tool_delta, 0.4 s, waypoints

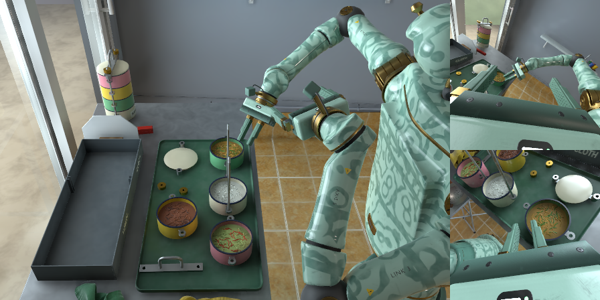R 69 805 1022, -45 71 -55, -77 -1 63, 24. L 168 511 784, -28 24 93, 91 -24 33, 110. Base. Camera 906, 0 64 77, 100 0 0

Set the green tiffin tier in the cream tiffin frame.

R490500545500500500500 L500500500 B500500500
